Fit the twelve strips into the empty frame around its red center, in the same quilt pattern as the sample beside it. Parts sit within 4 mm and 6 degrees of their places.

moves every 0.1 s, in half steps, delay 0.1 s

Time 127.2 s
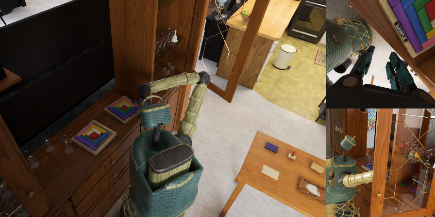C544 R492822567499600499504501600042e598772617

R570522576501490498500e594572490
R569520578501488498500e589568483
R566518583501488498500e584566480
R562518585501486498500e575562478
R558518587501486498500e565560479
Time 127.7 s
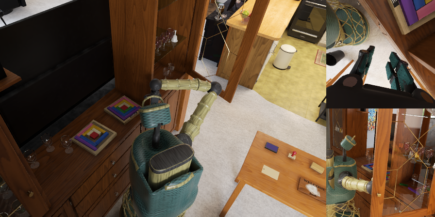C544 R511828589499600499493501600042e624792613

R551516592501484498500
R543514596501482498500
R533510601501480498500
R513506604501478498500
R495504605503478500500e485512514
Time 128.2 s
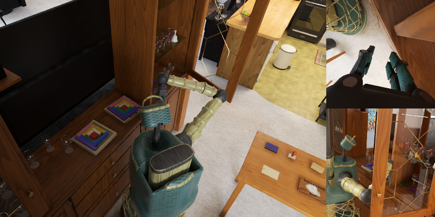C544 R523831615499600499476501597042e638805608

R473502601503476500500e467500525
R455502596501476498500e450490535
R439500589503476500500e436486540
R430500582503476500500e428484541
R426500580503476500500e423484540
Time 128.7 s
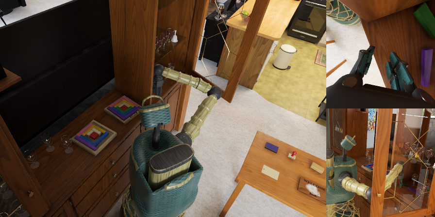C544 R513832641500600499455501589042e628805615

R425500579503474500500e423484538
R431500584502472501500e425490534
R443500587502468501500e432494529
R464500593502466501500e443498523
R487500592502464501500e462498514
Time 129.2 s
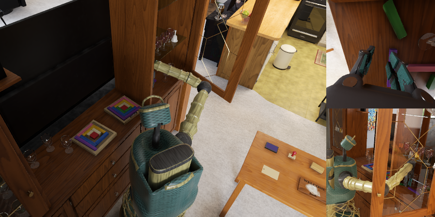C544 R497832664500600498433501574042e608801625

R506498584502466501500e478484503
R514496565503472500500e490480497
R514496542503482500500
hold
R502500504
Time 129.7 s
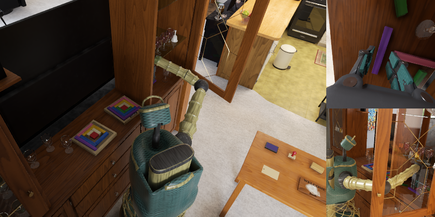C544 R499832681500600498417501556042e602799627

hold
hold
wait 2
R497498500
hold
R497500500
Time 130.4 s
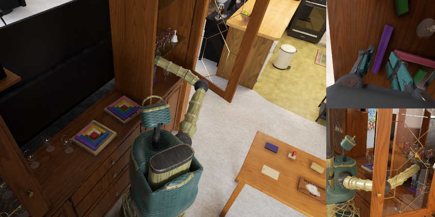C544 R499832682500600499417501556042e602799627

hold
hold
R501516498502498501500
R503532500
R503538500502500501500
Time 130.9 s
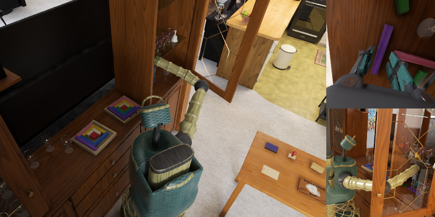C544 R499834682500600500417500555042e602799627

R500534500
R498524499
R500516497
hold
hold
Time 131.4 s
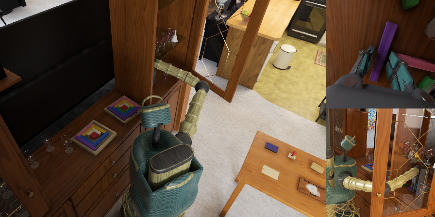C544 R499842682500600500417500555042e604802627

R498498499500500500475
hold
R500500500
hold
hold
hold
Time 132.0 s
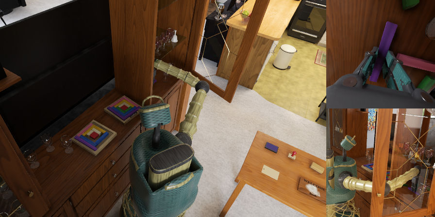C544 R499842682500600500417500555023e604802627

R498478499e496500502
R501458496
R513454475500498500500
R530464452500494500500
R544480430498492503500e563508475
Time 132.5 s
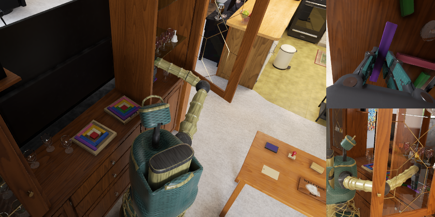C544 R501834678499600501416499554023e605800626

R550490415496492505500e574518470
R552496409496490505500e576520467
R548496404495490504500e569518466
R545496402493492502500e565516466
R541494401492492504500e559518467
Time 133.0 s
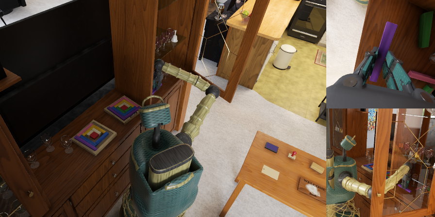C544 R514832655495600499412497547023e624804617

R535490399492492504500e552516469
R527486396490492503500e542512474
R515482395488492503500
R504478394488494503500
R491478394489496502500
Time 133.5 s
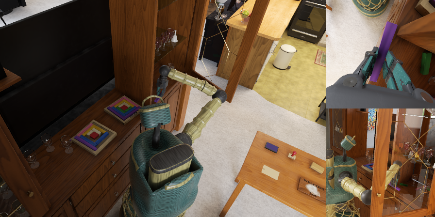C544 R522828627492599491409496541023e638807609

R480478396490496500500
R471480397490496500500
R465480400492498501500e476478512
R459482400493498502500e465474517
R452484403493498500500
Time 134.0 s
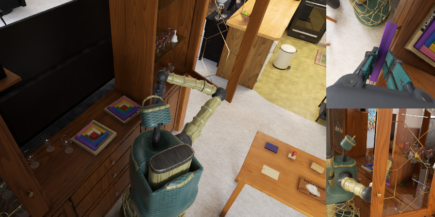C544 R515823599491598484408498539023e636802609

R447484404493498500500
R443488406
R439490411496500499500e428450524
R436490411494500498500e418448524
R431492415e410444521
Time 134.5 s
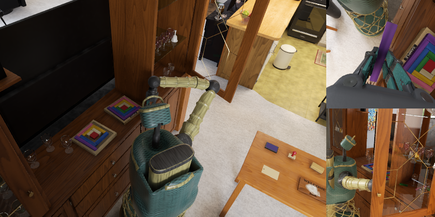C544 R500820574492598481407500538023e620789615

R430492416497500498500e404440516
R426494418497500498500e395438512
R422496423498500496500e388440507
R420498426500502497500e384440499
R417500427500504497500e379442493
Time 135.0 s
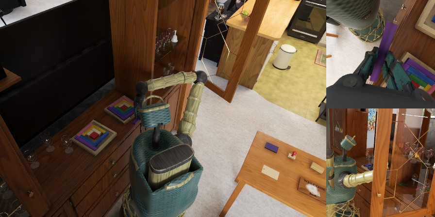C544 R481818552496598479407504538023e593772619

R415500430502504497500e376442486
R412504433505504496500e376444476
R412504433507506498500e379444466
R411506435507506498500e379446458
R410508437508506499500e381446450
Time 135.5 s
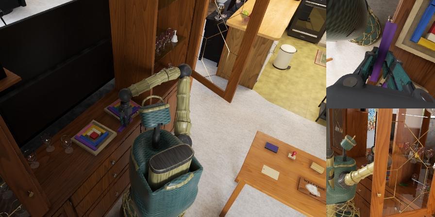C544 R458819534499599484409506542023e559756613

R411510439511508498500e385450440
R411512439513508499500e388454433
R412516441514508501500e392460428
R420524446513508502500e402468431
R434530454512508501500e416476438
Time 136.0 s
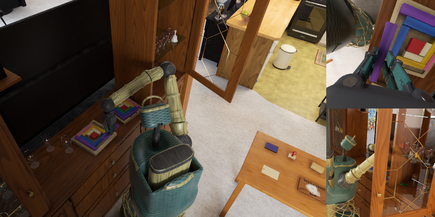C544 R434822518501600496413503549023e528743597

R459536472
R479536487503502502500
R492522497
hold
hold
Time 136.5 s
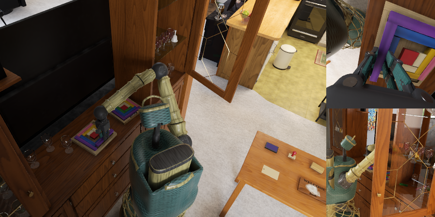C544 R426830513500600500414500551023e514740587

R500500500
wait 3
R501500498
hold
R500500500
hold
hold
R500510500
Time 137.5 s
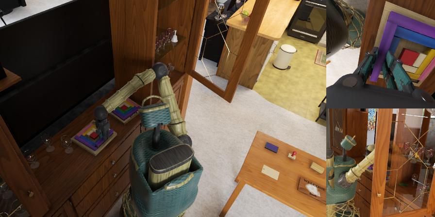C544 R426830513500600500414500551023e514740587

R500518500
R497518500
R496512499
R497510498
R497508498500500500510
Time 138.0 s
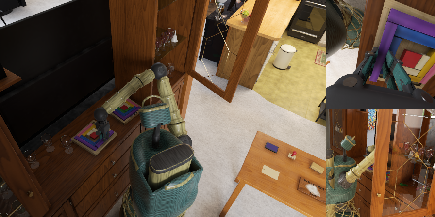C544 R426833513500600500414500551023e513741587

R498504499500500500509
R500502500
Re498506506
R500498500
R503478502
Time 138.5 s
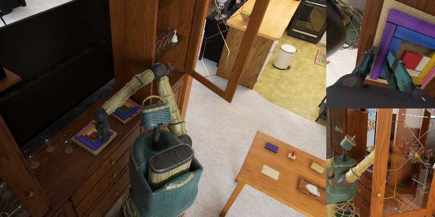C544 R426835513500600500414500551032e512741588

R511458505500498500510
R535454520499496502500
R558462540500494503500e579500538
R575470553499492504500e595510550
R582476558499490504500e605514552
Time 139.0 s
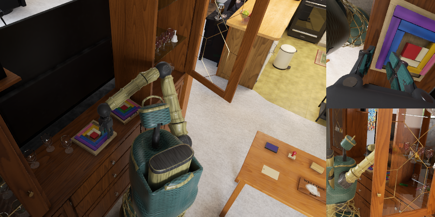C544 R433826517499600500413499549042e523740592

R585482560502490504500e611520549
R585488563502490504500e615528547
R584492564500492503500e616534545
R583494566500492503500e616540541
R580498566500492503500e619546538
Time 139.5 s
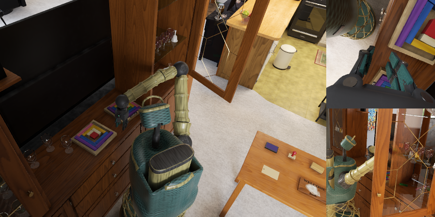C544 R456821534493600500409494541042e554747605

R580502571500492503500e620552533
R578504572500492503500e620560526
R577506574500494503500e620564519
R573508576500494503500e617568514
R572510578502494504500e612572506
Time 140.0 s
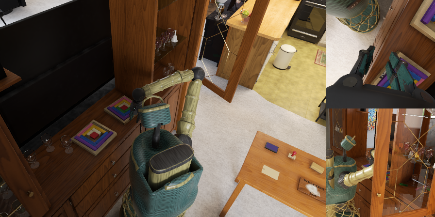C544 R478822553489599499407490535042e588762614

R569512578502494504500e608574498
R568512580e604576494
R567512581502496501500e597578489
R564514585502494501500
R562514585500494503500
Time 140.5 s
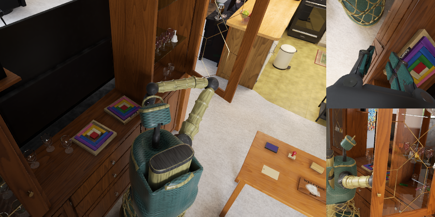C544 R497825575485599499406486530042e619784613

R561514587500494503500
R559512588503494502500
R555510590503494502500
R547508594503492500500
R539508598503492500500e529542487
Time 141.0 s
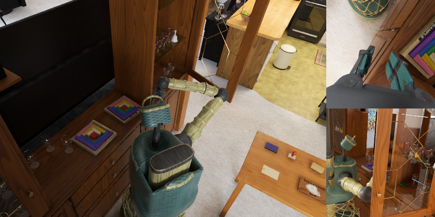C544 R514829599481598498404482524042e641802605

R520510601504490501500
R500510602504490501500
R472512596503490500500
R447514590503490500500
R428514581504492501500e434480546
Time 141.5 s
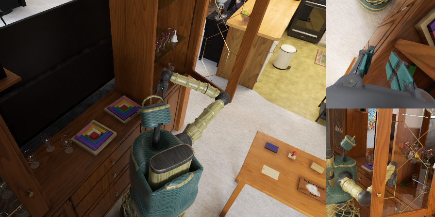C544 R518831626481598498403481514042e642807606

R418512568506494499500e423480550
R409506560506494499500e413474551
R402500552503492500500e408470547
R400490545503492500500e404468543
R403482538504492498500e406470537
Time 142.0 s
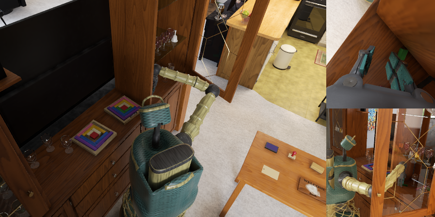C544 R496834644482598498402482507042e621801619

R418480527506494499500
R438482517503496500500
R467488508503498500500
R486496502
hold
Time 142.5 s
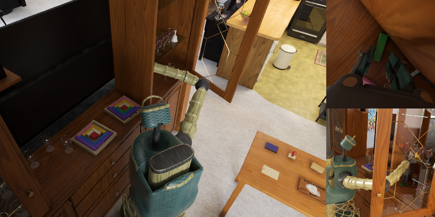C544 R478830651483599500401483502042e602794625

hold
R500520500
R501540498
R503548500
R500542500500498503500e509524504
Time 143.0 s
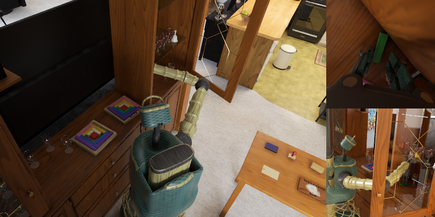C544 R478834651483599500401483502042e603795625

R498530499
R498522499500500500500
hold
R500502500
R500498500500500500475
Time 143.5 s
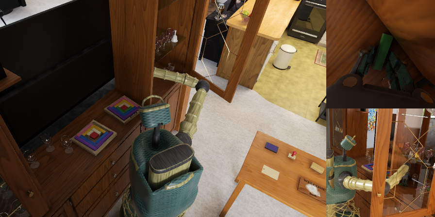C544 R478842651482598500402482501042e604799626

hold
R498500499
hold
hold
hold
R501476498
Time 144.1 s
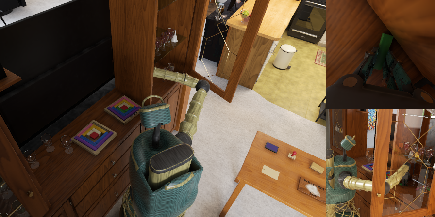C544 R478842651482598500402482501023e604799626

R505454496501500498500
R522452491505492496500
R543466485509482494500e529498487
R567478477512474491500
R581490470510468490500
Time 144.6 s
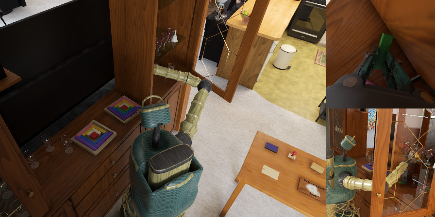C544 R485832649485599504401486491023e607796624

R586494464510466490500
R588496458506464492500e574522467
R589494449500464493500e575530466
R590490442496464495500e576532461
R584486433493464500500
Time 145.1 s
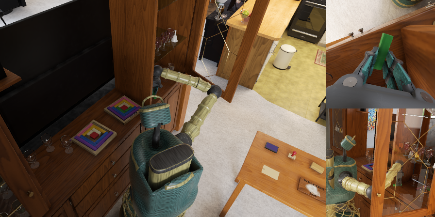C544 R509831637490599506409493459023e627801615

R576480427489464502500
R561476423485466504500
R545472419481468506500
R527470413478468506500
R512466409478468506500
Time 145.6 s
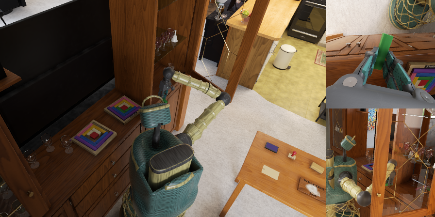C544 R526825616485599491428483433023e644808604

R493464408478468506500e495494504
R477462406477468508500e479488515
R463464406477470508500
R454464404480474507500
R447464407480476507500
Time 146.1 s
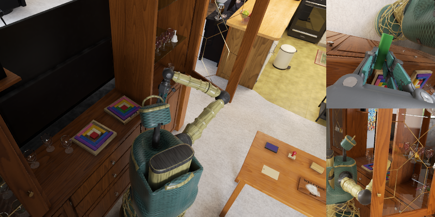C544 R522815591485594469451465420023e643805605

R441468407482478507500
R436470411484482505500
R433470411485486507500
R433474411486488505500e428460531
R432478413489490505500
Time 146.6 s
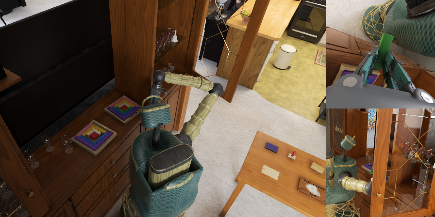C544 R505807567487588454467452418023e627793612

R428480415490492503500
R428482415492496501500
R426486416494498501500
R424490417
R420492419498502499500
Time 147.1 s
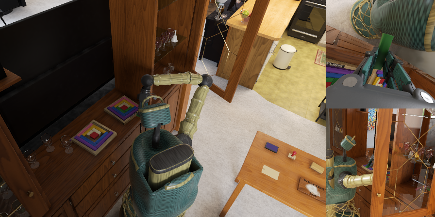C544 R486802544489585449473448419023e604779618

R417496424e391442500
R412500431502504497500e386442493
R409506435505506496500e386440483
R405510440507508498500e386440473
R402514448510508497500
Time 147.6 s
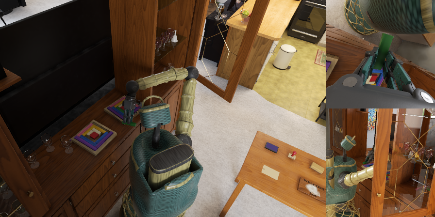C544 R463802525490587452469451419023e574762616

R399520458512508497500
R397524464512510497500
R397526471514510498500
R394532479516510499500
R392536485517512497500
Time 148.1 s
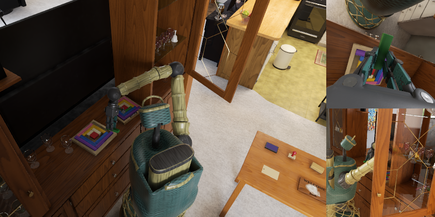C544 R436808516491592463461463416023e543747605

R394538492517512497500
R396542496518510499500
R398546500518510499500
R407550501517510500500
R423552503514508501500
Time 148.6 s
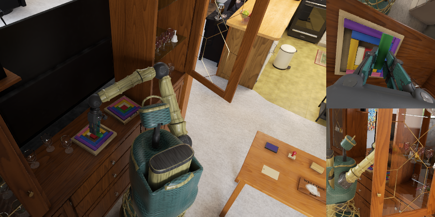C544 R408820515492597479452478415023e516740589

R450550503509506502500
R473542503e469510492
R492524501502502501500e484508501
R497508500
hold
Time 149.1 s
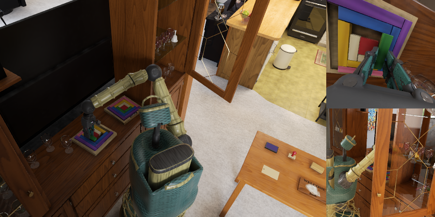C544 R399830516491598485449482416023e504741583

hold
R498510499
R498520499
R500520500
R502512501500500500510
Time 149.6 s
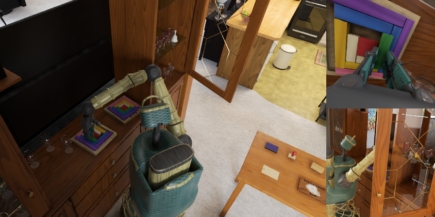C544 R399833515491598485449483416023e503742582

R500506500500500500509
hold
hold
R500498500
R503478502
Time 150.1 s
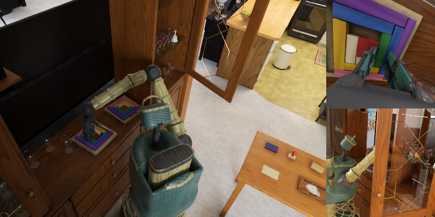C544 R399834515491598485449483416032e503742583

R512456504498502503510
R541448512491504508500
R568452522486508512500
R588460532482510514500
R597468534479512515500
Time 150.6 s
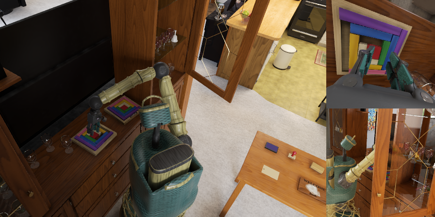C544 R410822519483596478447473420042e517740588

R597474537478512513500
R599478541478512513500
R599482541477510511500e643554565
R601486542478510509500e643564558
R597490547478512509500
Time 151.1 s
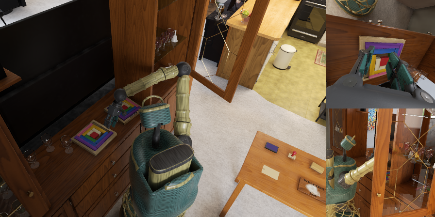C544 R437816530467587462444450434042e556747606

R597494547480512507500
R596498548481510506500
R594502551481510506500
R593506556482510504500
R591508559484512501500
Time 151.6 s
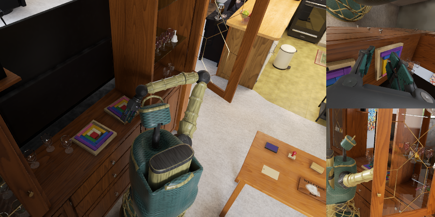C544 R464815543456575451442435451042e597768615

R589510561486512499500
R588514562485512497500
R585518567486514495500
R581518569488516493500
R578520572490520490500
